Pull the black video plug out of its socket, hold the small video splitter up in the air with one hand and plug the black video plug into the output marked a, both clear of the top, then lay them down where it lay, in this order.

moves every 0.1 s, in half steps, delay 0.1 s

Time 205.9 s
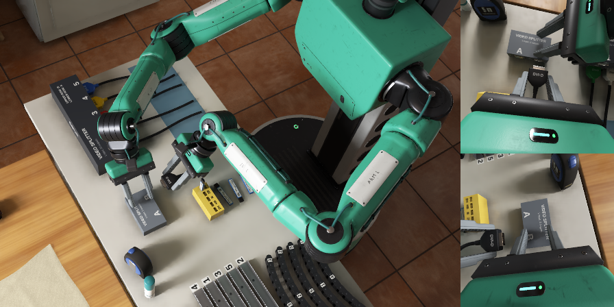C558 R478840417530582451415500448042e492812531 L496835430450582471449500586039e586788377

hold
hold
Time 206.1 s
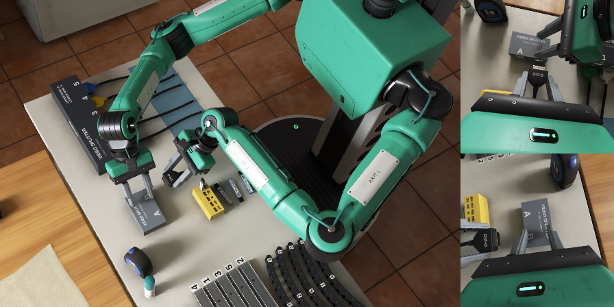C558 R478840417530582451415500448042e492812531 L497833431451582471449500586039e586787376

hold
R502498501500500500540
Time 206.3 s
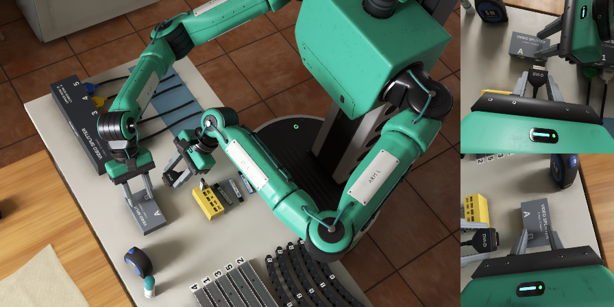C558 R478840417530582451415500448042e492812531 L497833431451582471449500586039e586787376

hold
hold
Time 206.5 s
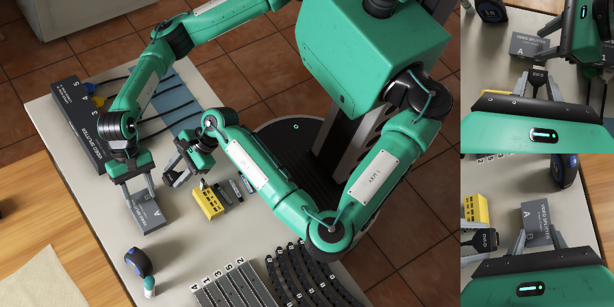C558 R478840417530582451415500448063e492812531 L497833431451582471449500586039e586787376

hold
hold
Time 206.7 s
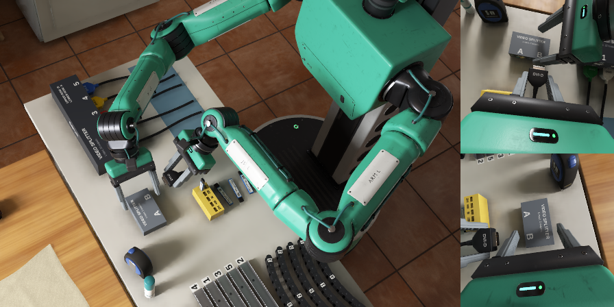C558 R478840417530582451415500448082e492812531 L497833431451582471449500586039e586787376

hold
R502502501 L506494497
R502510501 L518484487
R503516499 L531476476
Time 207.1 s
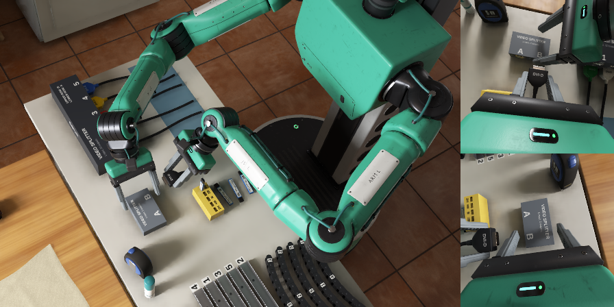C558 R478840417530582451415500448082e492812531 L497832430451582471449500586039e586787376

R504520497 L539472471
R504520497 L539474471
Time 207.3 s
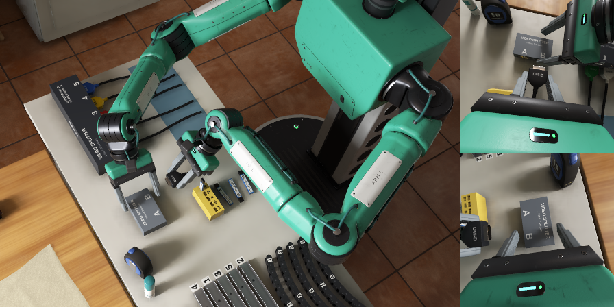C558 R478842417530582451415500448082e492812531 L500830428450582471449500586039e589786374

R503518499 L534478476
R502512501 L526482482
